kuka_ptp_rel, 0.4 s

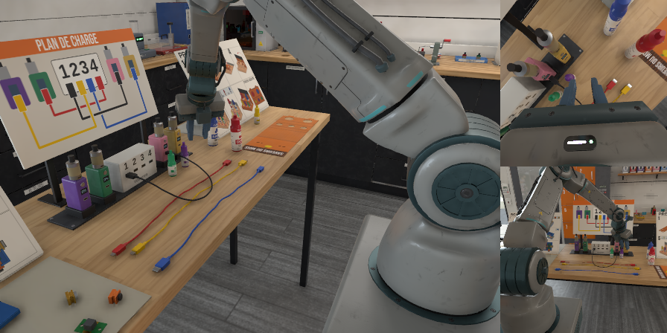R joints -4 48 -43 94 48 30 -18, 630 -299 94, 32 -29 -90, -68 -73 0, 28. Torso joints 551. Base. Camera 114 460 427, 39 -82 -42, -90 -43 0

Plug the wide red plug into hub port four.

PTP_REL {A1 -5.14, A2 7.38, A3 -11.26, A4 -1.96, A5 -1.35, A6 7.73, A7 25.36}
